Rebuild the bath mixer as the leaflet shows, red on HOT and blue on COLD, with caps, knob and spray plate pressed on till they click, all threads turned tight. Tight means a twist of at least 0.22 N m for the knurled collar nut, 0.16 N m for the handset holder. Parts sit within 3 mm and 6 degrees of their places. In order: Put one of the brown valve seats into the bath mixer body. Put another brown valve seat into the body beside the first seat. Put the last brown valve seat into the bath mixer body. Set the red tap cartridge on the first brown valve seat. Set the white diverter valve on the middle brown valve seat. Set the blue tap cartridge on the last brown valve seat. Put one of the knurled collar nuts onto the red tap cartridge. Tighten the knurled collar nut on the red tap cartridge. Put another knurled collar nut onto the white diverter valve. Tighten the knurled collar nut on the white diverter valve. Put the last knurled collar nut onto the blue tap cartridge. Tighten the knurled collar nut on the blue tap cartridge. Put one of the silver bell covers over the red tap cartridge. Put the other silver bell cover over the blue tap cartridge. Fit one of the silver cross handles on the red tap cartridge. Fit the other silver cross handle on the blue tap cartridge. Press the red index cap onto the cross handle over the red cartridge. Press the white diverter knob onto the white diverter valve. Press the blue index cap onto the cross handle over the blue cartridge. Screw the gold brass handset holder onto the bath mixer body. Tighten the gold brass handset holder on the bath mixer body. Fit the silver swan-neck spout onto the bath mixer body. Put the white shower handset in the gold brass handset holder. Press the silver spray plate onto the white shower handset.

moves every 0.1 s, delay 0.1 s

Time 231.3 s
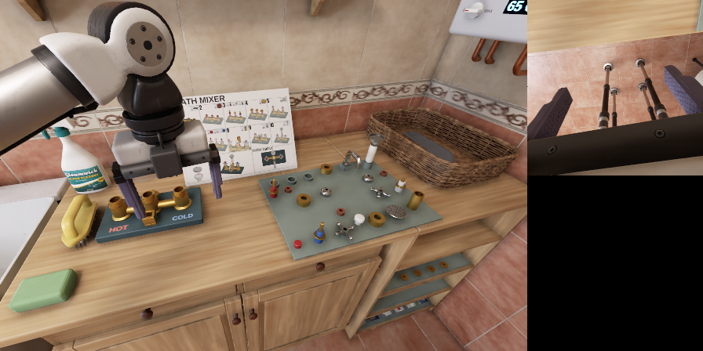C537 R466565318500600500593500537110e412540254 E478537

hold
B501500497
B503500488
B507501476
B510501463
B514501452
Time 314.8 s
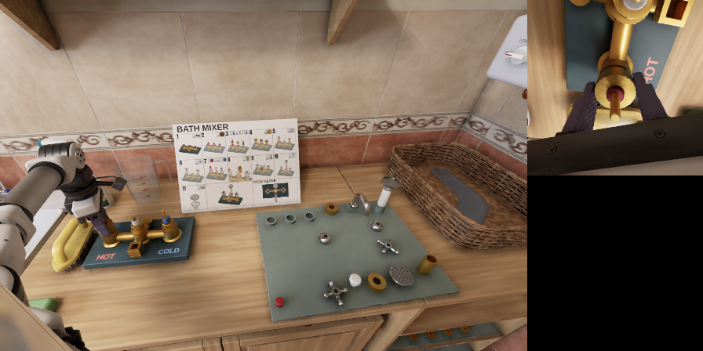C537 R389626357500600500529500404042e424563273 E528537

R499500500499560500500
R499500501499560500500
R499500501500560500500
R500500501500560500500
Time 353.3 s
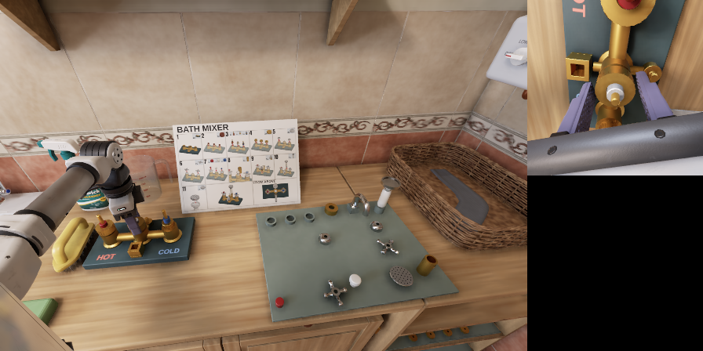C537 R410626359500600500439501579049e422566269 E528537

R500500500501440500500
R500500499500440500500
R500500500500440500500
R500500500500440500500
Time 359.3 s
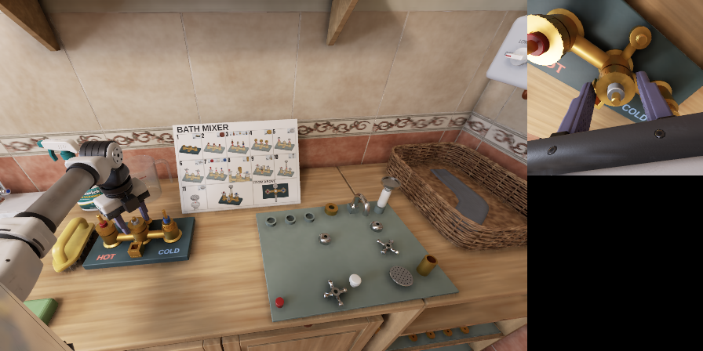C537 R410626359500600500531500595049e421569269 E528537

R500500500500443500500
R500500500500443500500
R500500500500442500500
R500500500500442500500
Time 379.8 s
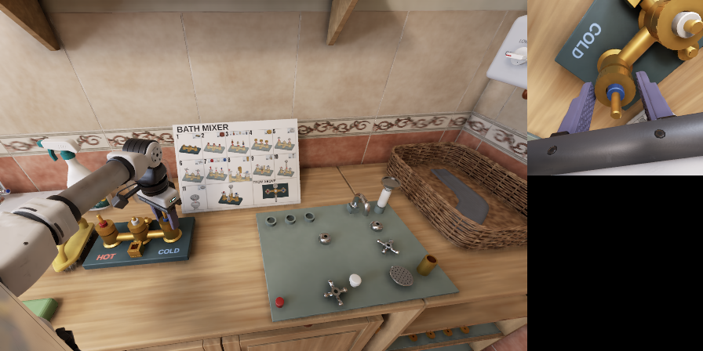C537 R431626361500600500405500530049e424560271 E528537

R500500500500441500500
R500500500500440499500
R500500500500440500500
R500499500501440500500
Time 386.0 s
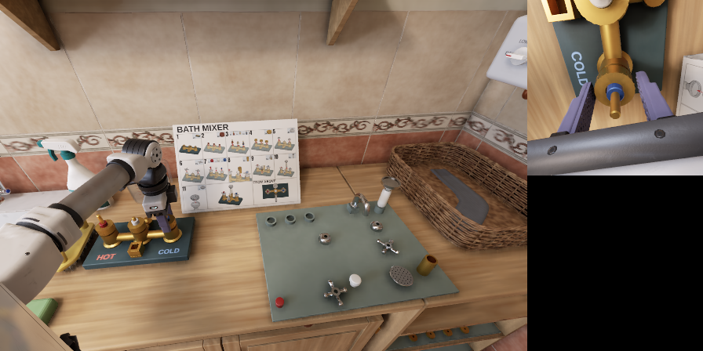C537 R431626361500600500459500591049e422566271 E528537

R500500500500440500500
R500500500500440500500
R500500500501440500500
R500500500501440500500
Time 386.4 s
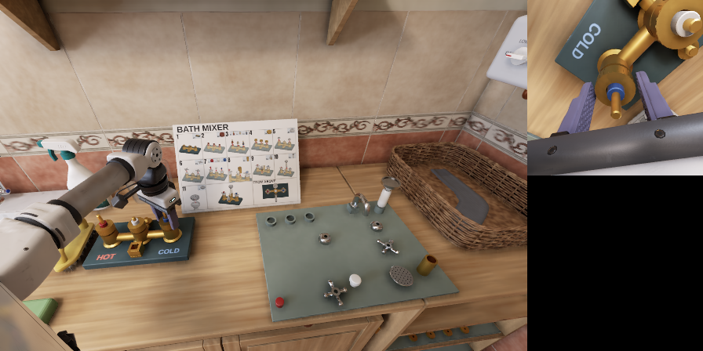C537 R431626361500600500405500532049e423563271 E528537

R500500499500440500500
R500500500500440500500
R500500500500440500500
R500500500500440500500
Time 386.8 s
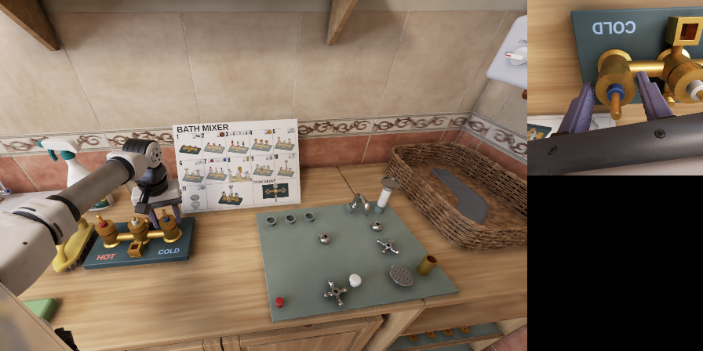C537 R431626361500600500413500451049e424559271 E528537

R500499500501440500500
R500500500501440500500
R500500500500440500500e502493500
R500500501500441500500
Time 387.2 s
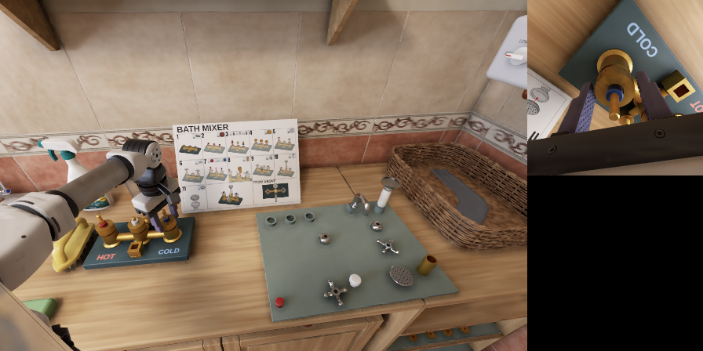C537 R431626361500600500477500403049e425556271 E528537

R500500500500441500500
R500500500500440500500
R500499500500440500500
R500500500500440500500
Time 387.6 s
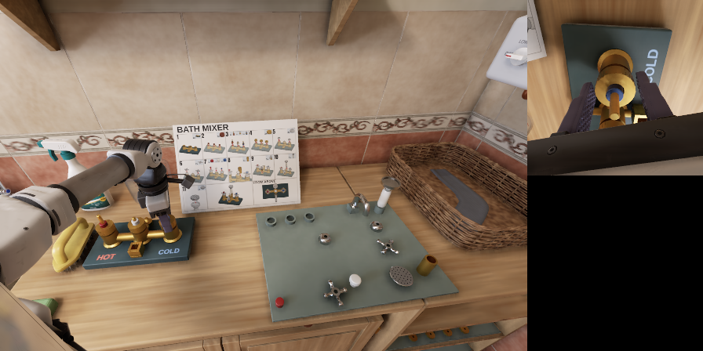C537 R431626361500600500555500417049e426552272 E528537

R500500500501444500460
R500500500501463500460
R500500500500488500460
R500500500499521500500
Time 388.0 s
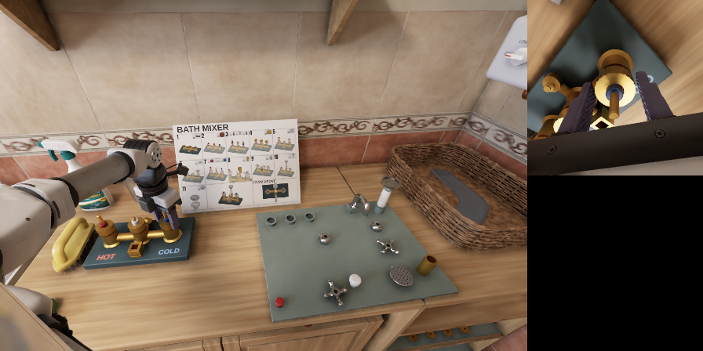C537 R431626361500600500590500455043e428548273 E528537

R500500500500545500460
R500500500500557500490
R500500500500560500490
R500500500499560500490
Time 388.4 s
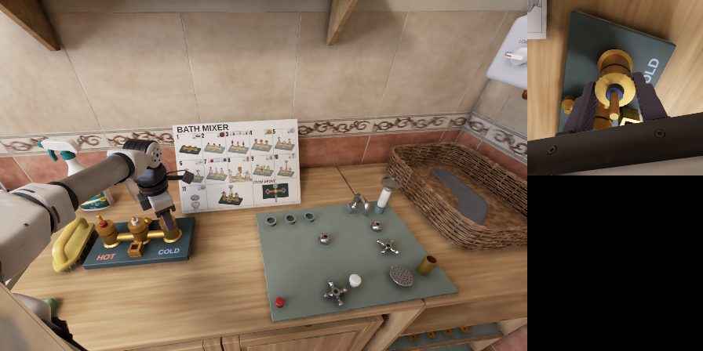C537 R431626361500600500541500409042e426552272 E528537

R500500500499560500500e495515499
R500500500499560500500
R500500500499560500500
R500500500499560500500
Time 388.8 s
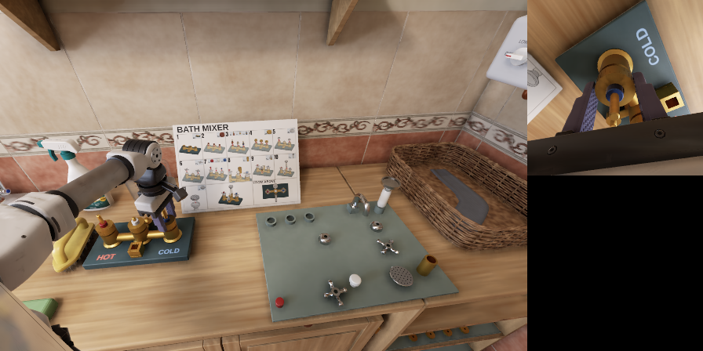C537 R431626361500600501460500408042e424557271 E528537

R500500500499560500500
R500500500499560500500
R500500500499560500500
R500500500500560501500
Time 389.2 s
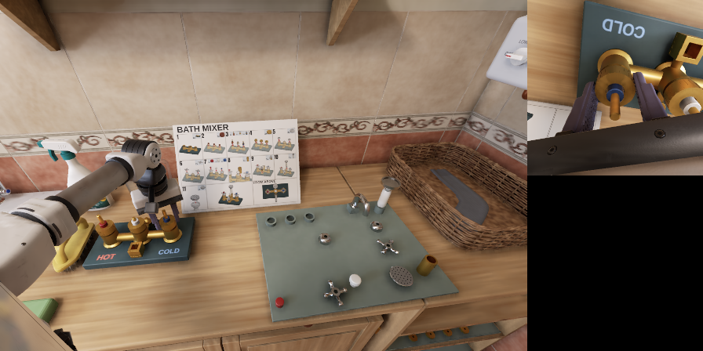C537 R431626361501600500406501467042e423561271 E528537

R500500500500560501500
R500500500500560501500
R500500500500560501500
R500500500500560501500
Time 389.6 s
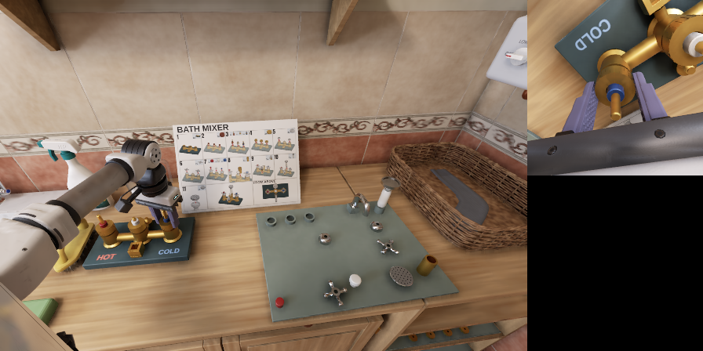C537 R431626361501600500412500547042e423564271 E528537

R500500500500560501500
R501500500500560501500
R501500500500560500500
R501500500500560500500
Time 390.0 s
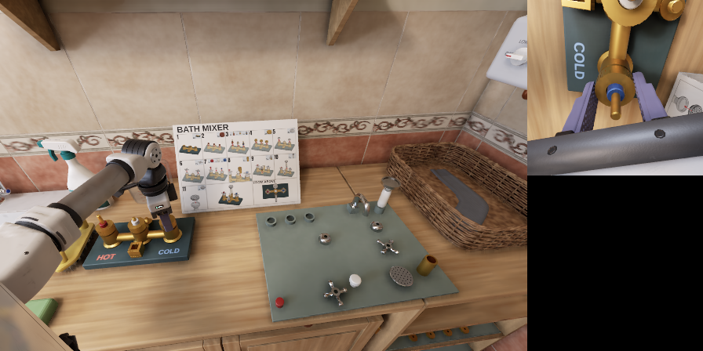C537 R431626361500600500475500597042e422566271 E528537

R501499500500560500500
R501499500500560500500
R501499500500560500500
R501499500500560500500
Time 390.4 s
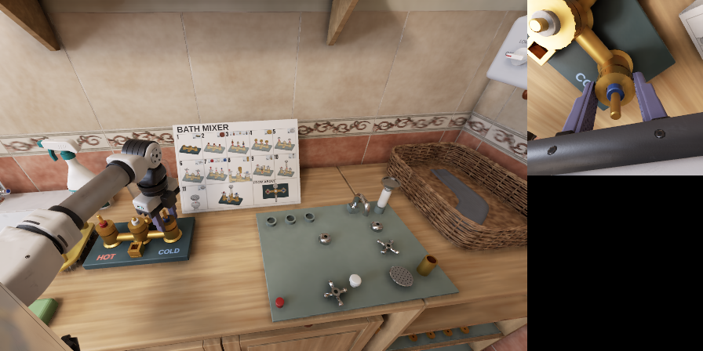C537 R431626361500600500563500578042e422568271 E528537

R501499500500560500500
R501499500500560500500
R501499500500557500510e500506502
R501499500500538500507
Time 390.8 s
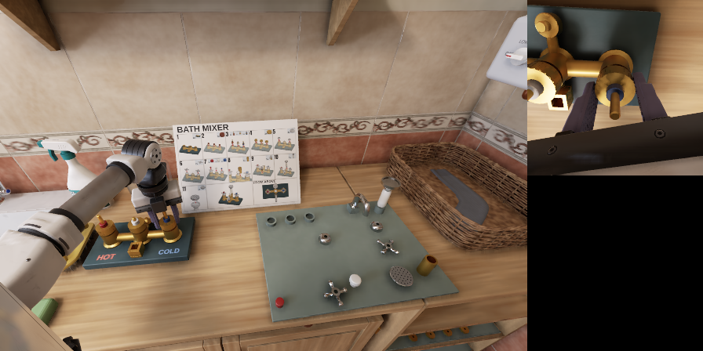C537 R431626361500600500598500518042e422570271 E528537

hold
hold
hold
hold
R499500500500478500500
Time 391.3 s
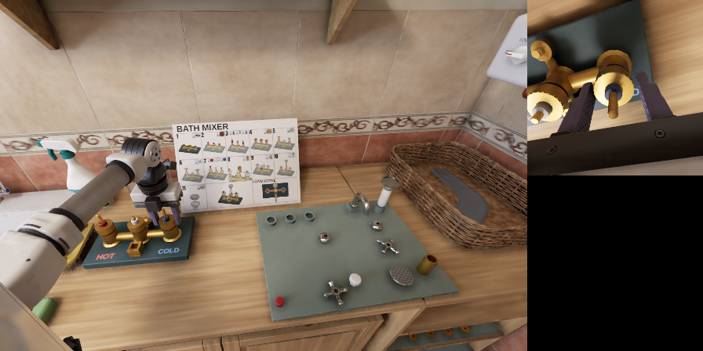C537 R431625361500600500600500504049e422570271 E528537

R499500500500456500500
R500500500500443500500
R500500500500443500500
R500500500500443500500
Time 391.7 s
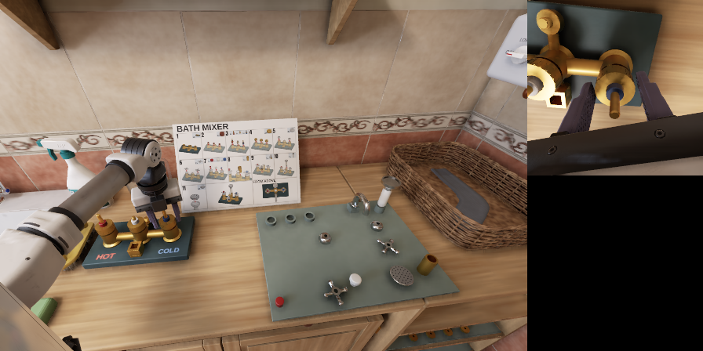C537 R431625361500600500581500558049e422568271 E528537

R500500500500443500500
R500500500500442500500
R500500500500442500500
R500500500501443500500
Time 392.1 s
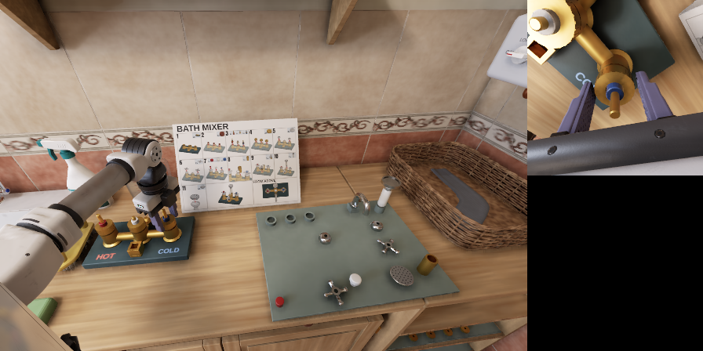C537 R431625361500600500516500599049e422566271 E528537

R500500500501443500500e500497500
R500500500500443500500
R500500500500442499500
R500500500500442500500
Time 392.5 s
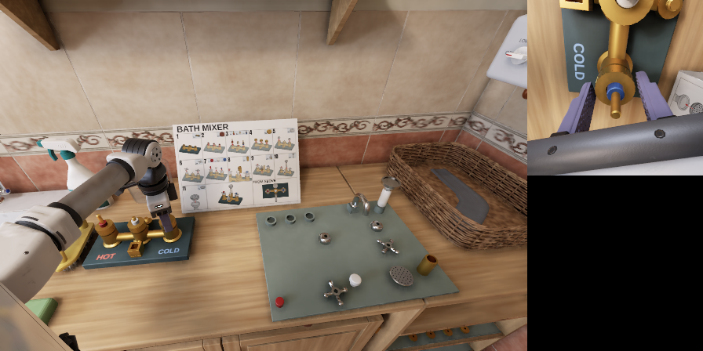C537 R431626361500600500433500574049e423565271 E528537

R500500499500443500500
R500500500501443500500
R500500500501443500500
R500500500500442500500
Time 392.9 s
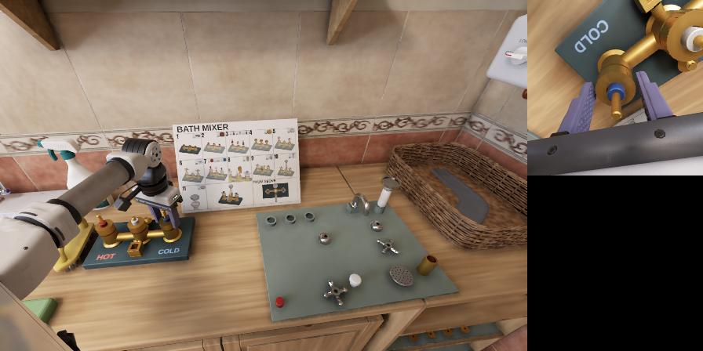C537 R431626361500600500401500515049e423562271 E528537

R500499500500443500500
R500499500500443500500
R500500500500443500500
R500500500500442500500
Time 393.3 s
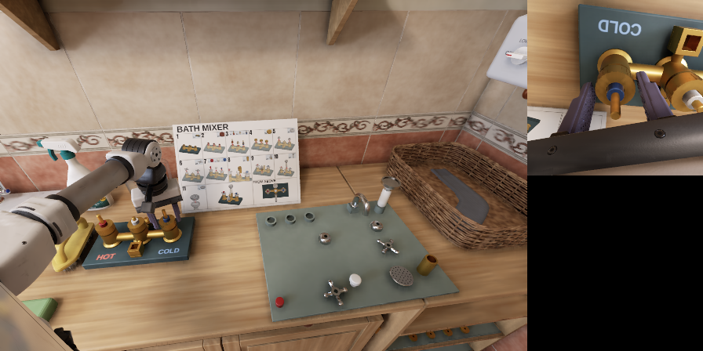C537 R431626361500600500420500440049e424558271 E528537

R500500500500442500500e502493501
R500500500500443500500
R500500501501443500500
R500500500501443500500
